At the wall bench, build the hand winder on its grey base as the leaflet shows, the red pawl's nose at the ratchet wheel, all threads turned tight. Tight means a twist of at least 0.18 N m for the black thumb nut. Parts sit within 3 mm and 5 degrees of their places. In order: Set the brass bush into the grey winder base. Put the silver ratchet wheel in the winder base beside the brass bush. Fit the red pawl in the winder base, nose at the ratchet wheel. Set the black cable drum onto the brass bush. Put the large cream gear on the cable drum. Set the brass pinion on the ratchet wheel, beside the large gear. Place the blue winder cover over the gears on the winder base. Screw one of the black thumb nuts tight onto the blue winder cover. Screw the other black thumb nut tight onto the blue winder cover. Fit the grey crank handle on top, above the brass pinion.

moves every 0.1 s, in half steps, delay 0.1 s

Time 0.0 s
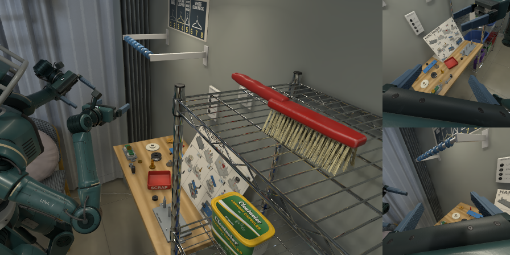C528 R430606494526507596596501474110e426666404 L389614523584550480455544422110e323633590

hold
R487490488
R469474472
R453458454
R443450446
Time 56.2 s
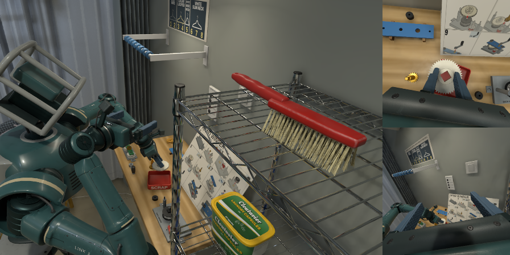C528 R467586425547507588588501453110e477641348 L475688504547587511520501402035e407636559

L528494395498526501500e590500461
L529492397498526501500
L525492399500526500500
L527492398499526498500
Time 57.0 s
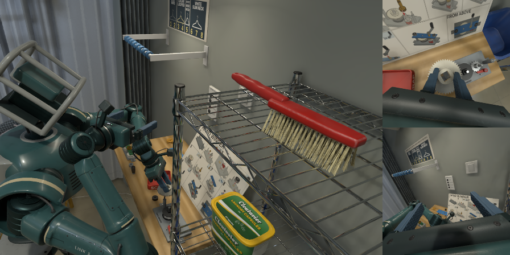C528 R467586425547507588588501453110e477641348 L487686459548587493482502402035e442638534

L515538437498516501500
L507548469497508499500
L503532490
L500512500500500500500
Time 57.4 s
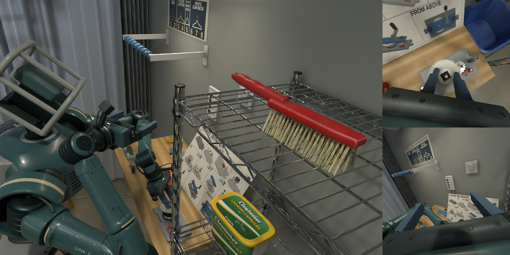C528 R467586424547507588588501453110e477641348 L490694447547587487472501404035e446642528

hold
hold
L497504499
L495508498
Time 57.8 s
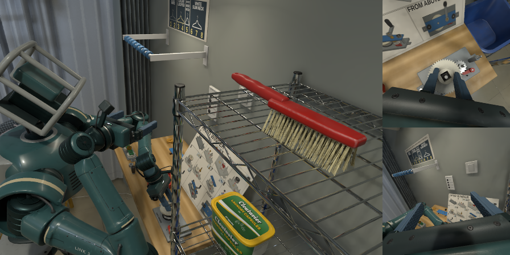C528 R467586424547507588588501453110e477641348 L490695447547587487472501404035e446642528

L495512498
L499510498
L500510500
L500510500
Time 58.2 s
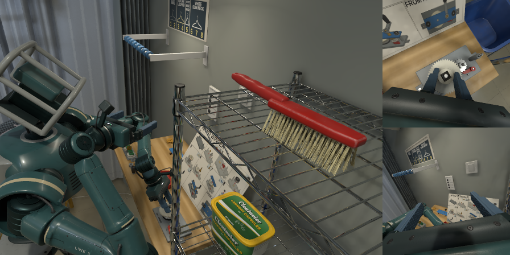C528 R467586424547507588588501453110e477641348 L489697447547587487472501404035e446644528

L500506500
hold
hold
L500504500
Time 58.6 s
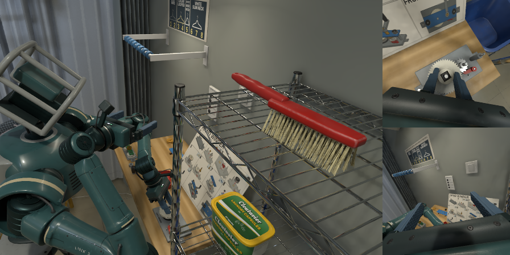C528 R467586424547507588588501453110e477641348 L489698447547587487472501404035e446644528

L500506500
L500506500
hold
L500506500500500500500
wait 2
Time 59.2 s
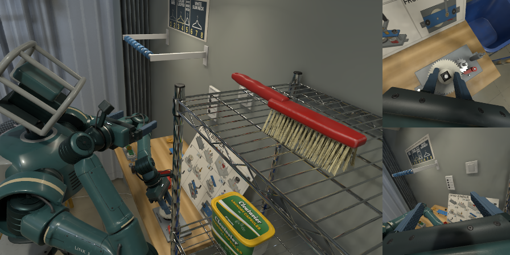C528 R467586424547507588588501453110e477641348 L489698447548587487472501404035e446645528

L500506500500500500510
hold
hold
hold
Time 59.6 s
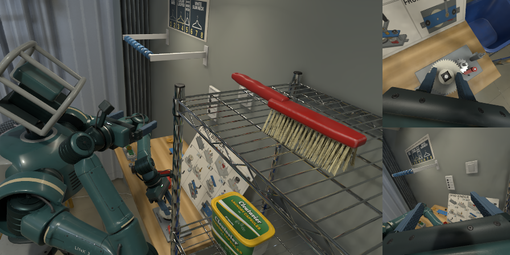C528 R467586425547507588588501453110e477641348 L489698447548587487472501404044e446645528

L498500501
L497474503
L495448513501496502500
L485450547500488500500
L473470582500480500503e456478561
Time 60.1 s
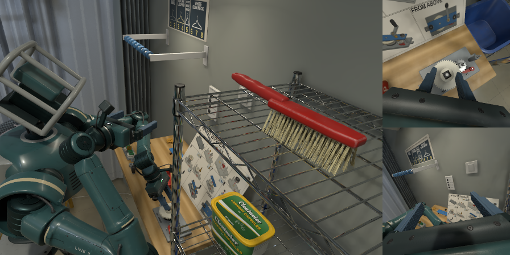C528 R467586424547507588588501453110e477641348 L487691451548587489476501403045e444641532

L467484600498476501500e439482573
L465492605499476503500e430484572
L465498603501476502500
L465500603501474502504
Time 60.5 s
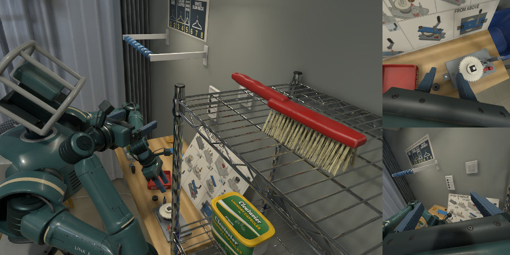C528 R467586424547507588588501453110e477641348 L481688471548587496491500400048e433638544

L463502606501474502500
L463504604501474502500
L465504603500474500500
L465504605500476500504e396484536
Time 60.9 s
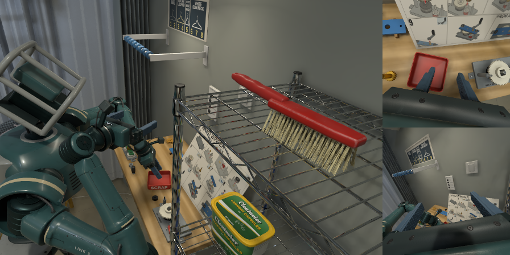C528 R467586425547507588588501453110e477641348 L473689494547588505511500401052e414637556

L465506603501476502500e399480528
L465508603501474502500
L463512604499474503500
L463514599498476501500
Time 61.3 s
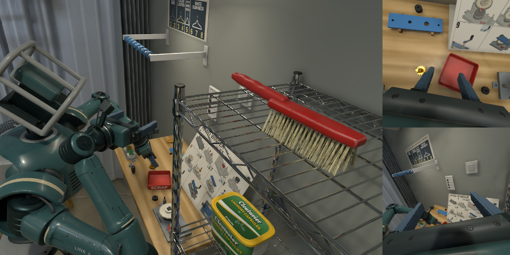C528 R467586424547507588588501453110e477641348 L466690516545588514530500404056e391634563

L472524579500482500500
L483530553501488502500
L491522525501494502500
hold
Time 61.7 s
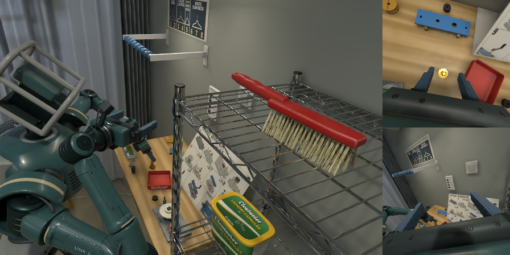C528 R467586425547507588588501453110e477641348 L460696531542589518541499409056e375632563

hold
hold
hold
hold
L500502500502510499474
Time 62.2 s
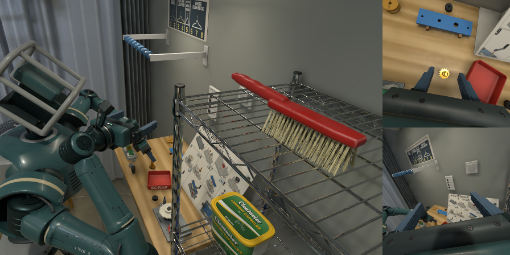C528 R467586424547507588588501453110e477641348 L460696531542589518541499409056e375632563

L503506501502522499500
L501508502502530499500
L500508500500534500500
L499516498500534500500
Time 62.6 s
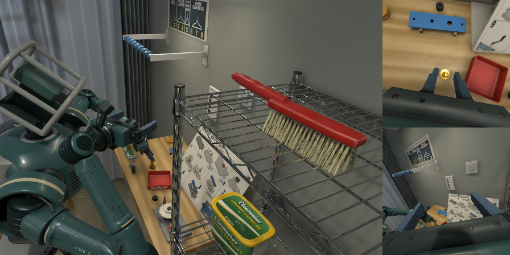C528 R467586425547507588588501453110e477641348 L460697531545589512524500403032e373631563

L502526499500530500500
L500542500500518500500
L500548500
L499532498
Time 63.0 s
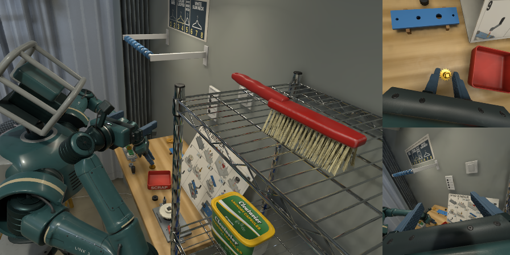C528 R467586424547507588588501453110e477641348 L460704531546589503507500400030e371631562

L500510500
hold
L500500500500500500470
hold
